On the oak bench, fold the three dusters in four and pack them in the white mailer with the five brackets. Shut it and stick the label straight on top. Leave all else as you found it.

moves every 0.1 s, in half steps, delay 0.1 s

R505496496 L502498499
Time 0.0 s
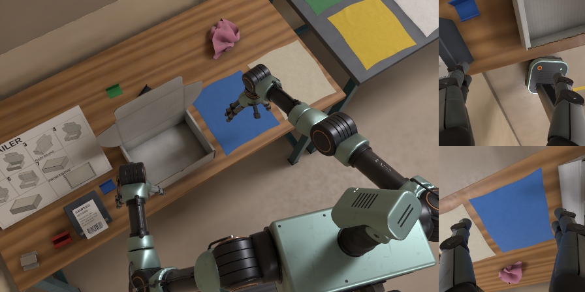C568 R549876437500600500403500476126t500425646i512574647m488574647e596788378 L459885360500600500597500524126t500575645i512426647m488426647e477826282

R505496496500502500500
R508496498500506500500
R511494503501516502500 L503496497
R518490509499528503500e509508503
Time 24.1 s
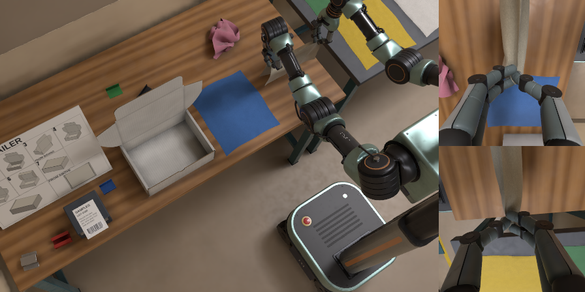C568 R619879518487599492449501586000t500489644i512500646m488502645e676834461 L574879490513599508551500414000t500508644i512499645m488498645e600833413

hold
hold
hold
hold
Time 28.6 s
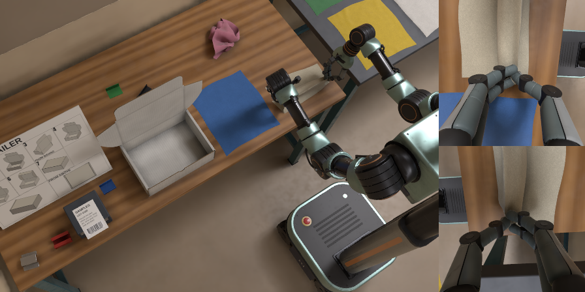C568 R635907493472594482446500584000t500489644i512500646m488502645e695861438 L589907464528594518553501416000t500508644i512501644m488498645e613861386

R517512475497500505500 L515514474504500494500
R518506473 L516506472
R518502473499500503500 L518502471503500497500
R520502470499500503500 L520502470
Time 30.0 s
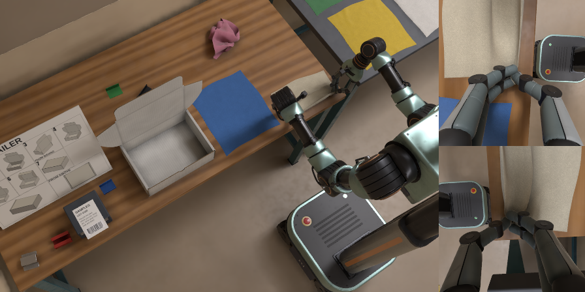C568 R642910482467592479446500584000t500489644i512500646m488502645e704867427 L596910453533592522554501416000t500507644i512500644m488498645e619867373

R501498497t500511493i500496495m500497496 L501498497t500491494i500501497m500503496
Rt500494500i500515500m500514501 Lt500509500i500484501m500486500
Rt500487501i500520500m500520501 Lt500517502i500478502m500480501
Rt500484502i500523501m500521502 Lt500519503i500477503m500479502
Rt500490501i500514501m500512501 Lt500512502i500487502m500488502
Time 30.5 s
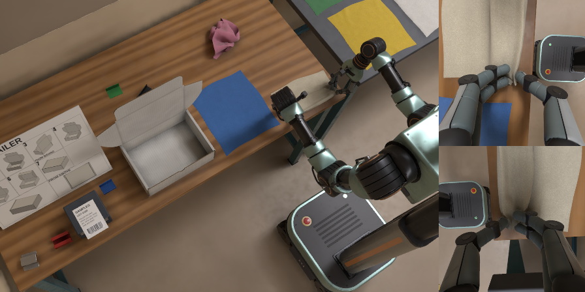C568 R642910481467592479446500584022t500479645i512517646m488519646e704867427 L597910452533592522554501416023t500521645i512481646m488481646e619867373

Lt500504500m500496500
Ri500501500 Li500499500
R503498497 L501498497t500499500i500501500
Rm500499500 L503498497
R504496494 L504498494
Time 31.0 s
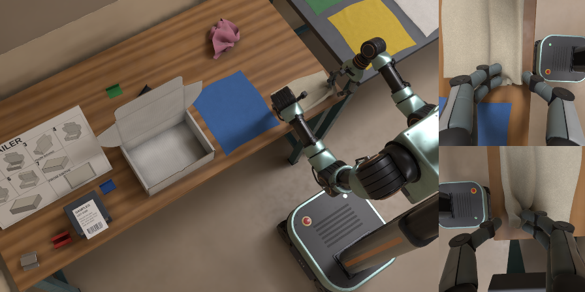C568 R642910481467592479446500584031t500475645i512523646m488524646e705867427 L597910452533592522554501416031t500525645i512477647m488477646e619867373

R504496494 L504498494
R504498492 L504496494
R504498492500498500500 L504496492
L504496492497500499500
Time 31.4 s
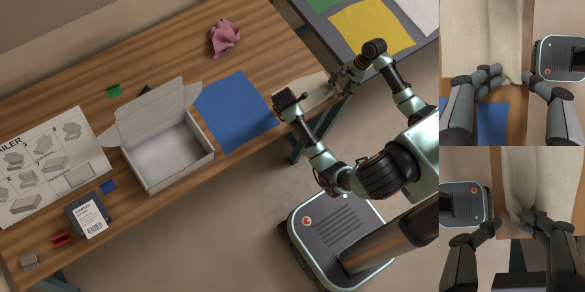C568 R643910480467592479446500584031t500475645i512523646m488523646e705867426 L597910452533592522554501416030t500524646i512477647m488477646e620867372

R503496495 L504498494
R503496495 L503498497
L503498497
R503498497
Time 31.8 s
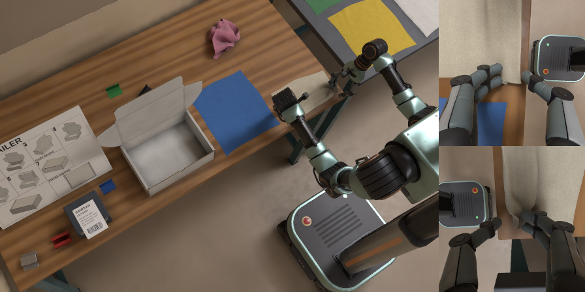C568 R643910480467592479446500584031t500475645i512523646m488523646e705867425 L598910451533592520554499416030t500524646i512477647m488477646e620867372

L501498497
hold
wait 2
R500492500 L501492497
R500484500 L502484499
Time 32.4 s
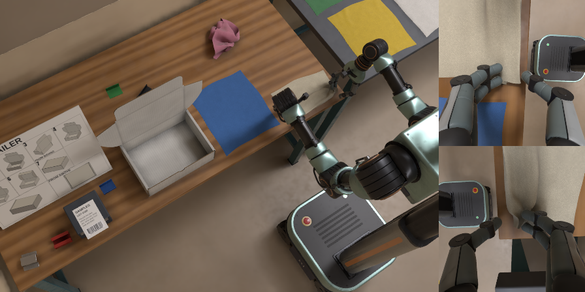C568 R644910479467592479446500584031t500475645i512523646m488523646e705867425 L598910450533592520554499416030t500524646i512477647m488477646e621867372

R498472501499502498500 L501472502
R497464503 L497462503501500502500
R494460508501500497500 L496460506
R491466511503500497500 L493466511499500504500
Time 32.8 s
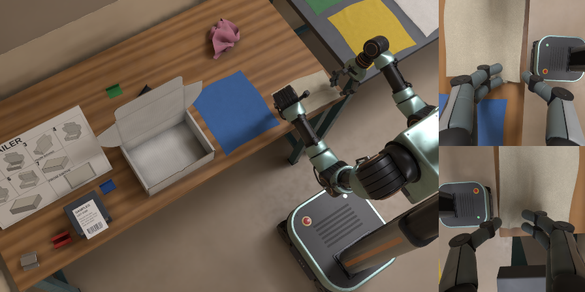C568 R643905480468592479447500584031t500475645i512523646m488523646e704867426 L598905451533592521554500416030t500524646i512477647m488477646e620867373

R486470515503500495500 L489470518496500508500
R484474522504500492500 L487474523496500508500
R480478530506500492500 L487482523496502506500
R477480533506500492500 L492490513
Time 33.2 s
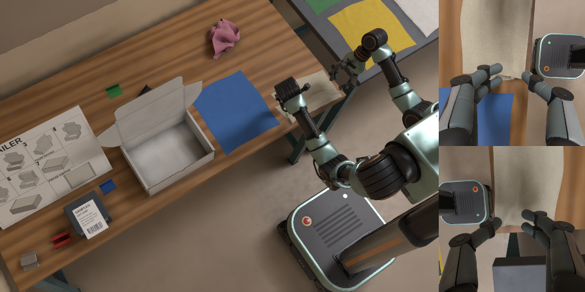C568 R640898484472594481446501584031t500475645i512523646m488523646e697864431 L595898455529594519554501416030t500524646i512477647m488477646e619864380

R484486522
L501498497
hold
hold
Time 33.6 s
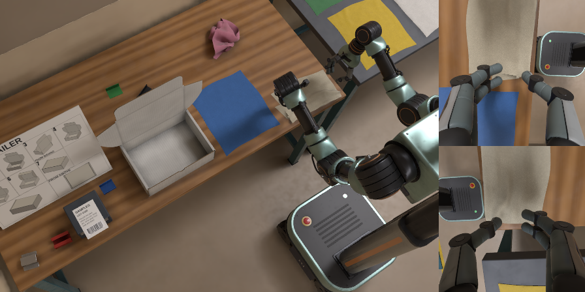C568 R637896489475595483446501584031t500475645i512523646m488523646e694862434 L594898456528594518553500415030t500524646i512477647m488477646e619864381

B499500500
B491499500
B478498500
B469497500
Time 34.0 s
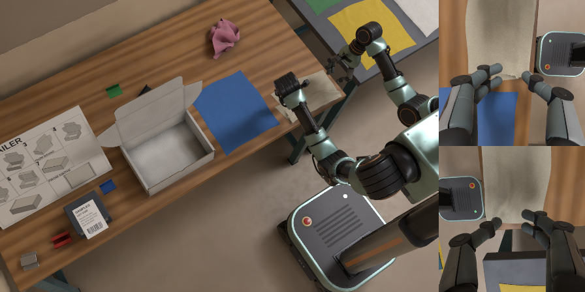C568 R638897488475595483446501584031t500475645i512523646m488523646e695862433 L594898456528594518553500415030t500524646i512477647m488477646e620864380

B471497500
B483498501
hold
hold
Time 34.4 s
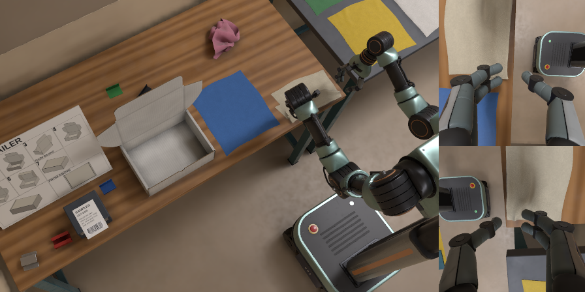C568 R646895477474595484446500584031t500475645i512523646m488523646e702862424 L603896445527594519553501415030t500524646i512477647m488477646e627864371

hold
hold
hold
hold
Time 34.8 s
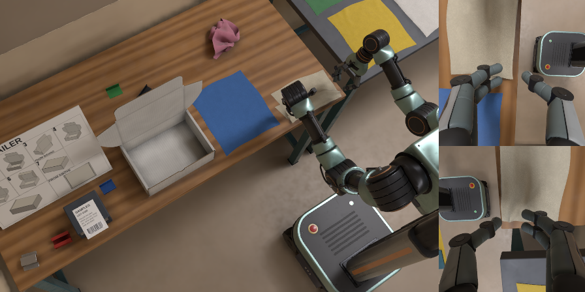C568 R644897480475595483446501584031t500475645i512523646m488523646e701862425 L600898448528594517553500415030t500524646i512477647m488477646e626864372

hold
hold
hold
hold
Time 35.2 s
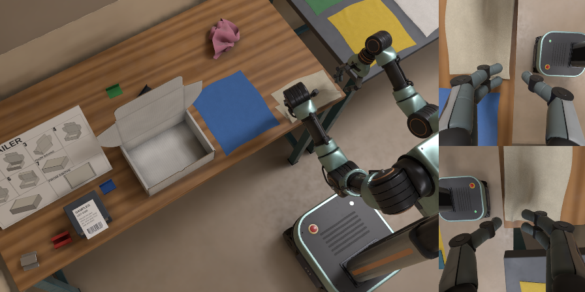C568 R645896479475595483446501584031t500475645i512523646m488523646e701862425 L601898447528594518553500415030t500524646i512477647m488477646e626864372

R500498500497500505500 L498498501504500494500t500499500i500501500
R497498505496500508500t500507498i500495499m500495499 L494498508507500489500t500492498i500506498m500505499
R490498516t500502500i500498500m500498500 L485498520504500494500t500497500i500502500m500502500
R483500525501500497500t500506499i500495499m500495499 L481498532499500503500t500493498i500505499m500505499
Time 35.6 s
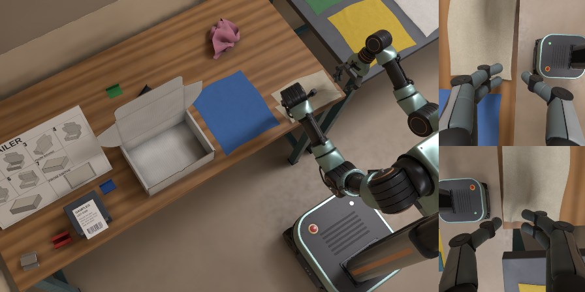C568 R644896480472594482446500584026t500478644i512521646m488521646e702862428 L600898449532593520553500415024t500520645i512480646m488479646e622863372

R478502530506500492500t500515495i500488496m500488496 L478500541494500508500t500487495i500511497m500510497
R475504532507500489500t500501500i500499500m500499500 L475500546492498513500t500502501i500499501m500500501
R475506533509500489500t500507498i500493499m500494499 L475502544492498515500t500506502i500496501
R477506533511500488500t500491504i500506503m500507503 L476502544492500515500
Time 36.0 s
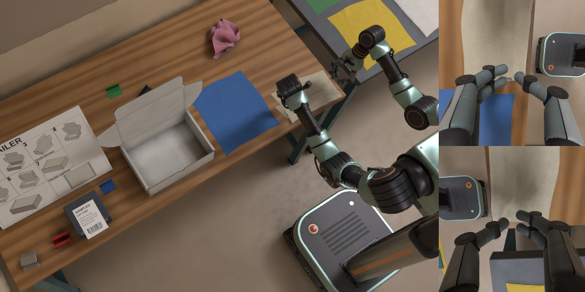C568 R640897486476596484446501584009t500488642i512514644m488513644e698858431 L596898456527595517553500416010t500512642i512486645m488485645e620859379

R477508533511500488500m500505502 L475504546490500516500
R478510530509500489500 L476506548489500518500
R479514532508500487500 L478510547489500518500
R481516532510500486500t500499500 L481514544490500516500
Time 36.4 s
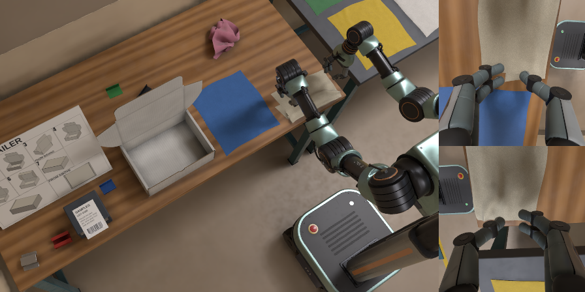C568 R634900494486599491446500584023t500479646i512519647m488519647e690851438 L590900467515599509553500415024t500521645i512480646m488480647e617849393

R482514527511500488500 L481516540492500515500
R486514521509500489500 L485514532494500513500
R490510516508500491500 L491510524495500510500
R494506508504500494500 L494506513498500507500
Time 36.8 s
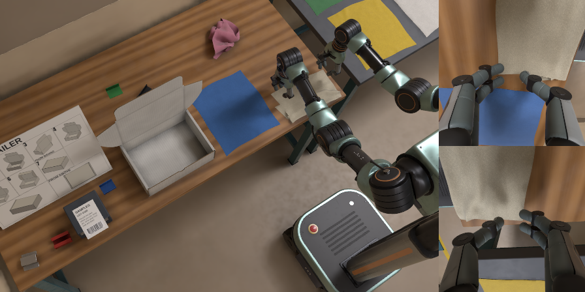C568 R631903500495600496446501584024t500479646i512519647m488519647e686846441 L586904475506600503553499415024t500521645i512480646m488480647e614841399

hold
hold
R501498497
hold
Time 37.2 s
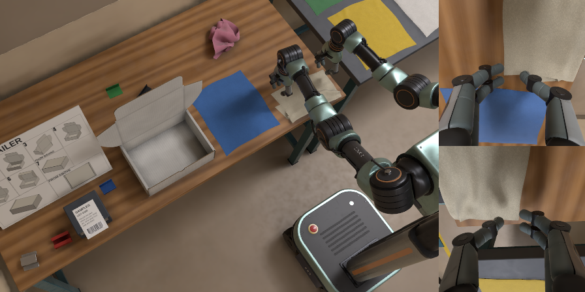C568 R630904501497600498446500584024t500479646i512519647m488519647e685844443 L585905477503600502553500415024t500521645i512480646m488480647e613838402

L502498499
hold
hold
R501500497 L501500497
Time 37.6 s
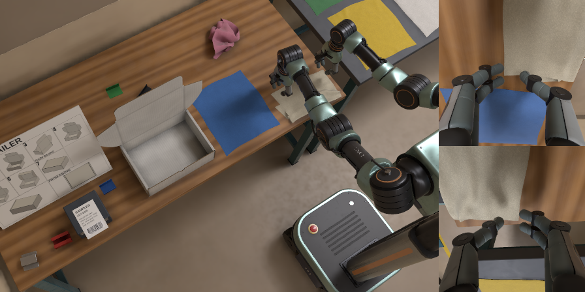C568 R630905502497600498446500584024t500479646i512519647m488519647e685844443 L585905477503600502553500415024t500521645i512480646m488480647e613838402

R501504497502500499500 L501504497
R501512497 L501510497498498501500
R501518497 L501516497
R502522499502500499500 L501522497499500503500
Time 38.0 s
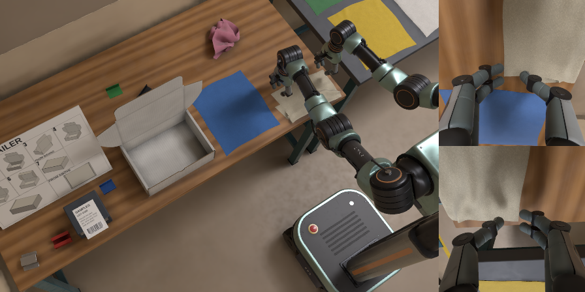C568 R630906501497600498446500584024t500479646i512519647m488519647e685844443 L585906477503600502554500416024t500521645i512480646m488480647e613837402

R502524499 L501526496
R501524497501500497500 L503522497499500503500
R503520497501500497500 L503520495
R501512497 L501512497
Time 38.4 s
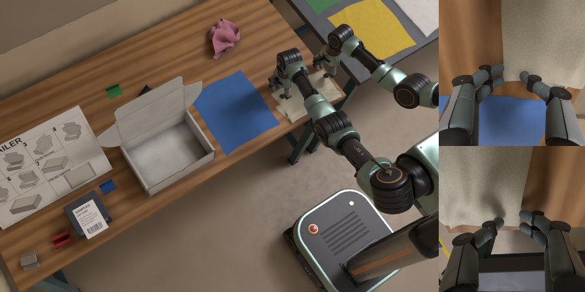C568 R630912502499600499446500584024t500479646i512519647m488519647e685843443 L585912477502600500554499416024t500521645i512480646m488480647e611835404

R501508497 L501506496501500502500
hold
hold
L501502497
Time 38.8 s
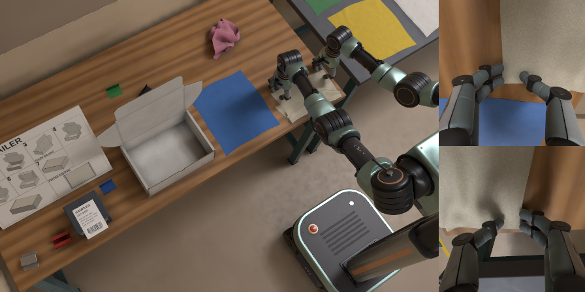C568 R630913502499600500446500584024t500479645i512519647m488519647e684842444 L585913477500600500554500416024t500521645i512480646m488480647e611834405

hold
hold
Rt500504500i500495500m500496500 Lt500497500i500504500m500504500
R501504497497500497500m500495500 L501504497497500499500t500496500
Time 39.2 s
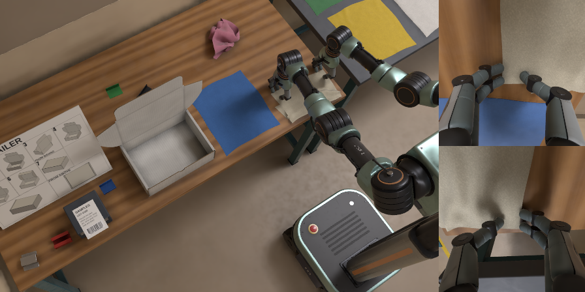C568 R630913502499600499446500584024t500479645i512519647m488519647e684842444 L585913477500600500554500416024t500521645i512480646m488481646e611833405

R501506497494500496500t500504500i500494500m500495500 L501504497497500497500t500496500i500505500m500505500
R500504500495500497500t500504501i500494500m500495500 Lt500496500i500504500m500505500
Rt500504501i500495500m500495500 L504506492t500496500i500504500
R503504497t500504500i500494500m500495500 Lt500496500i500504500m500504500
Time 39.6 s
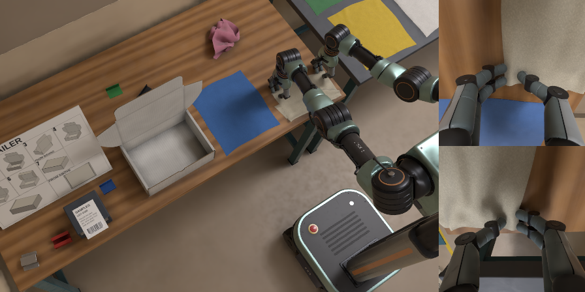C568 R630913502501600496446504584013t500483646i512513647m488514647e683838447 L584913478501600499554499416014t500516645i512485646m488485646e609828407

Rt500501500i500494500m500495500 L505504490t500496500i500504500m500504500
Ri500494500m500495500 Lt500496500i500504500m500504500
Ri500494500m500495500 Lt500496500i500504500m500504500
Ri500494500m500495500 Lt500496500i500504500m500504500
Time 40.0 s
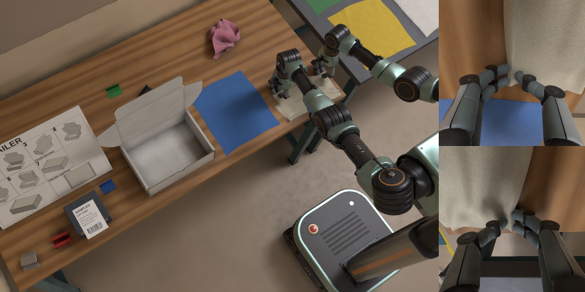C568 R630913502501600496446504584006t500485646i512506647m488508647e683838447 L585913478501600499554499416006t500512645i512489646m488489646e609828407

Ri500494500m500494500 Lt500496500i500504500m500504500
Rm500494500 Lt500496500i500504500m500504500
Rt500507498i500495498m500495498 Lt500496500i500504500m500504500
Rt500518492i500487493m500488493 Lt500495500i500505500m500504500
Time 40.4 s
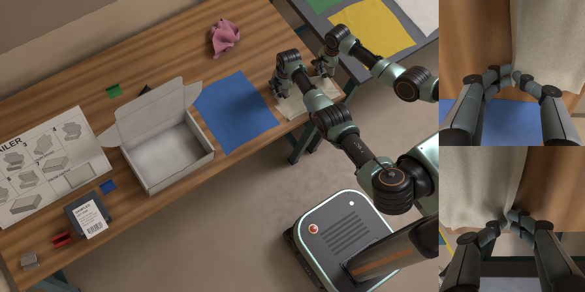C568 R630913502501600496446504584000t500484646i512500647m488502647e683838447 L585913477502600499554498416000t500509646i512492647m488492647e609828407

Rt500527486i500480488m500482489 Lt500500499i500505500m500505500
Rt500528484i500479487m500481488 Lt500500499i500506499m500506499
Li500507499m500507499
Lt500491496i500506497m500506497
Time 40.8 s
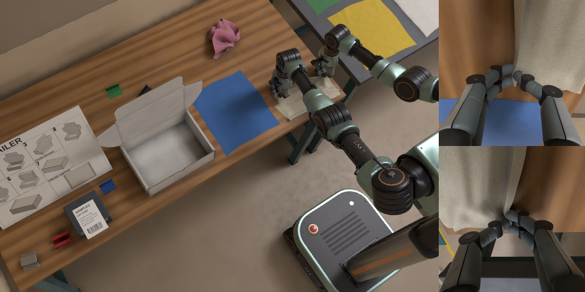C568 R630913502501600496446504584000t500489644i512499646m488499645e683838447 L584913478501600499554499416000t500512646i512495647m488495647e609828407

Rt500526485 Lt500479491i500513493m500513493
Lt500470483i500521488m500520488
Lt500469482i500522487m500522487
hold
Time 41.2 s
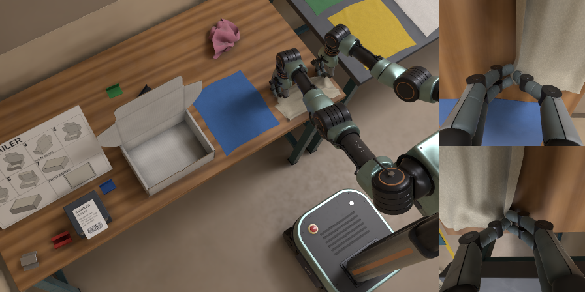C568 R630913502501600496446504584000t500489644i512499646m488499645e683838447 L585913478502600499554498416000t500508645i512496647m488496646e609828407

hold
Lt500473483
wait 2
R503498497 L504498492
R505492496 L503492491
R505480496501500504500 L503480491501500497500
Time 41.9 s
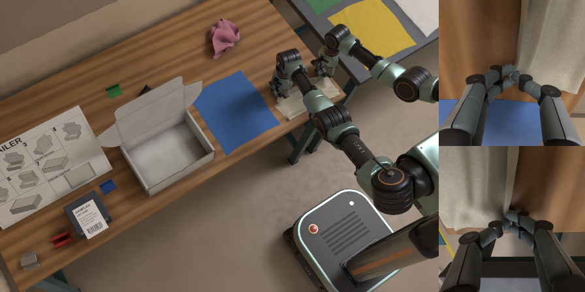C568 R630913502501600496446504584000t500489644i512499646m488499645e683838447 L585913477502600499554498416000t500508645i512495646m488497646e609830407

R505468496500500506500 L503468491503500497500
R506458494500500506500 L504458488505500496500
R506454494500500506500 L504454486505500496500
R506456494500500506500 L504454486505500496500
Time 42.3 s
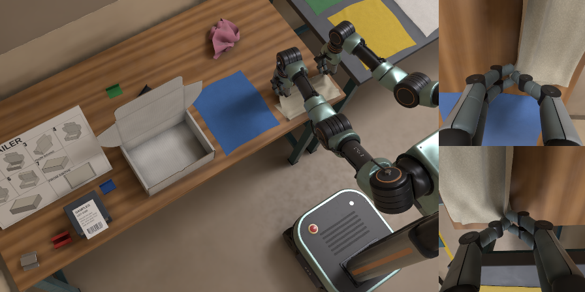C568 R631907501497600496446502584000t500489644i512499646m488499645e685843444 L585907476504600502554499416000t500508645i512495646m488497646e612838402

R504456494498500507500 L503454489505500496500
R503454495497500505500 L503454489504500494500
R504452494496500506500 L503454489503500495500
R504454494496500506500 L504454488503500495500
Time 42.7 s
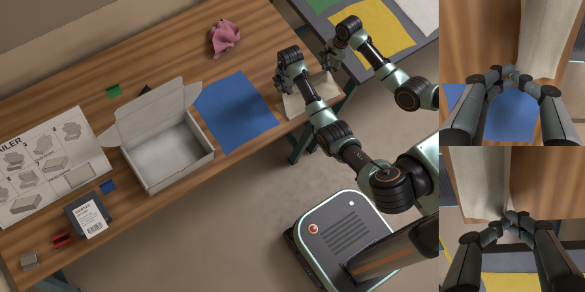C568 R631896500492600495446500584000t500489644i512499646m488499645e686846442 L586896474508600505554500416000t500507645i512495646m488497646e615843398

R504456494497500505500 L504454488503500495500
R504454494497500503500 L504454486503500495500
R504454492496500506500 L504454486503500495500
R504458494 L504458486503500495500
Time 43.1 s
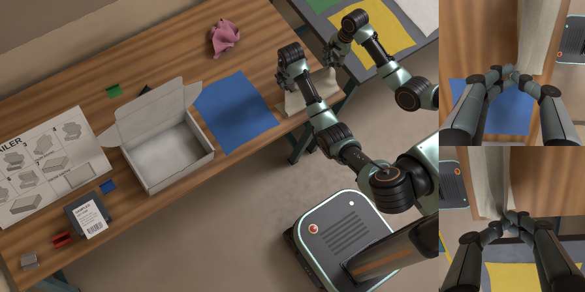C568 R631888499489599493446500584000t500489644i512499646m488499645e687846442 L587888472511599507554500416000t500507645i512495646m488497646e615844397

R504466494497500503500 L503466489503500495500
R503472495 L501474491
R503484497499500503500 L501484496
R502492499 L501492497499502498500
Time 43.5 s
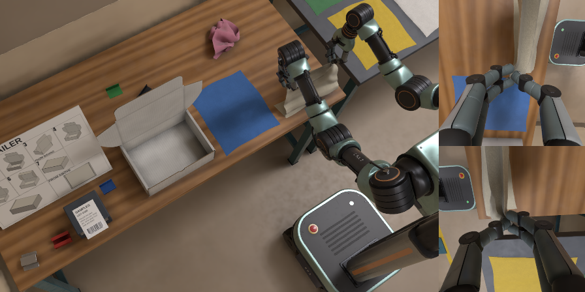C568 R631882498486599491446500584000t500489644i512499646m488499645e687845442 L587882470514599509554500416000t500507645i512495646m488497646e614845396

hold
L501498497500500500500
R501498497
hold
hold
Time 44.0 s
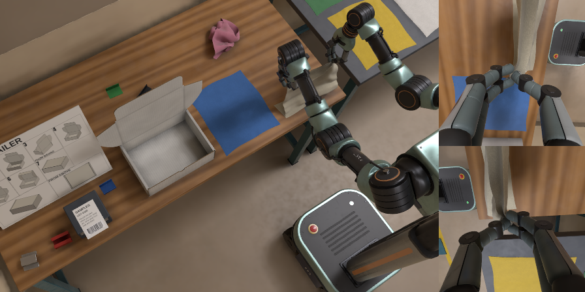C568 R631881498486599491447500585000t500489644i512499646m488499645e687845443 L587881470514599509554500416000t500507645i512495646m488497646e614845396

hold
R503500497 L501500496
R504504492 L504504492502500499500
R506508487499498503500 L506508485
R507514483 L506514481501500497500
R508518480499500503500 L508518480503500497500
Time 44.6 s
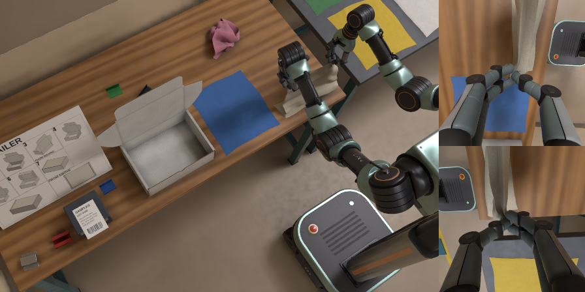C568 R632883497485598490446500584000t500489644i512499646m488499645e688847441 L588883469515598509554500416000t500507645i512495646m488497646e615847394

R508522480497500503500 L510522480503500497500
R507522483 L510522480503500497500
R508524485499500504500 L508524480503500497500
R504526486499500504500 L507526483501500497500
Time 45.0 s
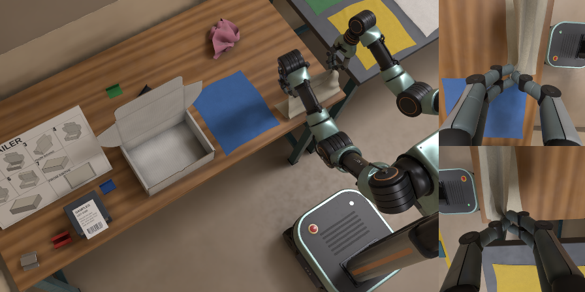C568 R633887494483598489446501584000t500489644i512499646m488499645e689850438 L590887465517598511554500416000t500507645i512495646m488497646e617851391

R503526489 L506526485501500497500
R502526493498500501500 L506528487
R500528494 L505526490
R500528494 L505528490
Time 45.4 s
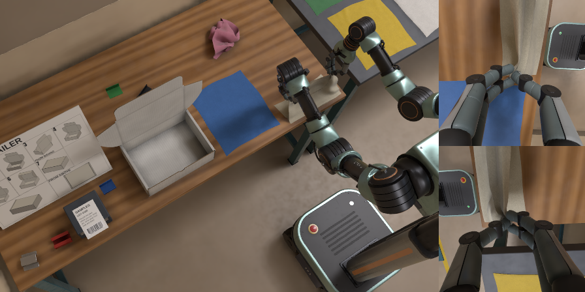C568 R634893492481598488446500584000t500489644i512499646m488499645e691852436 L591893462519597513554500416000t500507645i512495646m488497646e618854387

R500528494 L503528491
R501524496501500502500 L503526491
R501522497499500503500 L504522492
R501516497501500502500 L503516495
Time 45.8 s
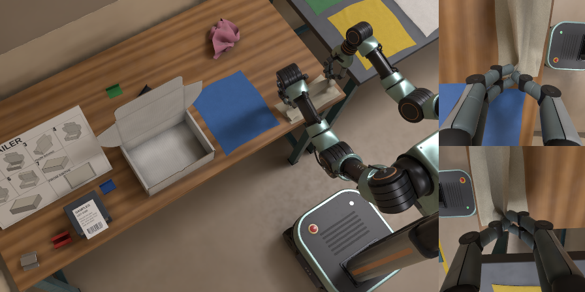C568 R633899491481597488446500584000t500489644i512499646m488499645e692853435 L591899461519597512554500416000t500507645i512495646m488497646e619856385

R501508497502500499500 L501508497
L499504498
R499500498
hold
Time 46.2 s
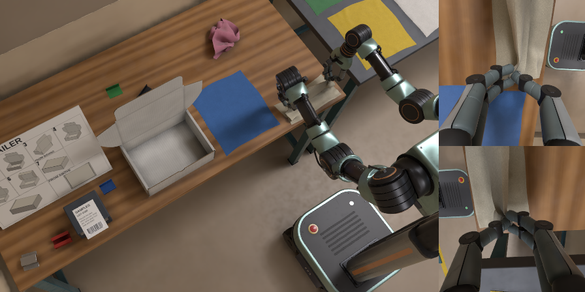C568 R633902491481597488446500584000t500489644i512499646m488499645e692854434 L591902460519597512554500416000t500507645i512495646m488497646e619856384

hold
hold
R502492499 L500492500
R503484501 L501484502
R501472504 L498472507
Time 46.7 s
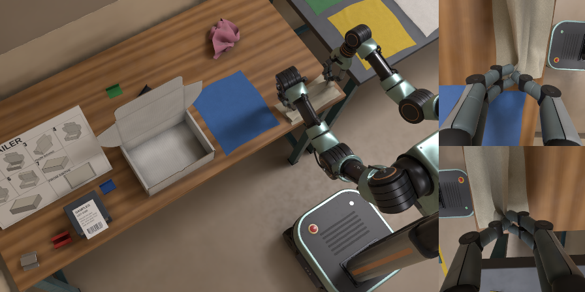C568 R633902491481597488446500584000t500489644i512499646m488499645e692854434 L591902460519597512554500416000t500507645i512495646m488497646e619856384

R500462506 L495462510
R499452509498500501500 L494452513
R497446511 L494446515501500497500
R497444511 L492442515
